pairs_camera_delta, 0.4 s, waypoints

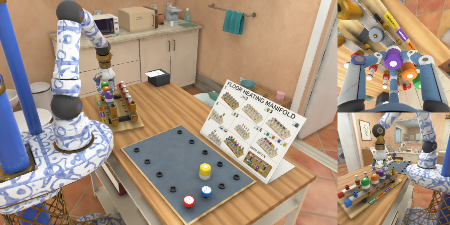R -323 -105 1432, -1 85 52, -62 -42 67, 37, tips 0 -27 146, 22 12 146, -24 14 146. Base. Camera 801, 1 -85 -52

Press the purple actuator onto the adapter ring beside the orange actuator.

position x=+0 y=+4 z=+2 rotation rx=+0.1 ry=+0.0 rz=+0.0 grip=-15 thumb thumb_x=+0 thumb_y=+18 thumb_z=-7 index index_x=-21 index_y=-12 index_z=-10 middle middle_x=+21 middle_y=-14 middle_z=-11 | base forward=+0 left=+0 turn_left=+0.0
